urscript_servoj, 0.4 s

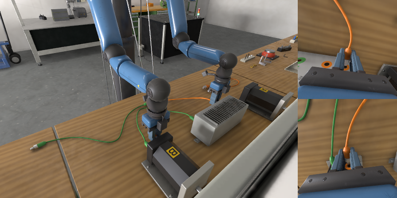R joints 2 18 77 0 -96 -2, 541 -230 52, -2 0 -100, 0 100 0, 20. L joints -5 17 78 0 -96 5, 539 172 54, -1 0 -100, 0 100 0, 20. Torso joints 777. Base. Camera 866 -513 546, -64 49 -59, 59 80 2
servoj([0.0318, 0.3125, 1.3377, 0.0008, -1.6712, -0.0289]) # right
rq_move(202) # right
servoj([-0.0958, 0.3007, 1.3606, -0.0002, -1.6695, 0.0933]) # left
rq_move(202) # left
set_torso([0.777])
set_base([0.000, 0.000, 0.0000])

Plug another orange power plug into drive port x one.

servoj([0.0327, 0.3504, 1.2855, 0.0005, -1.6566, -0.0386]) # right
rq_move(255) # right
servoj([-0.0962, 0.3442, 1.2962, -0.0046, -1.6559, 0.1021]) # left
rq_move(254) # left
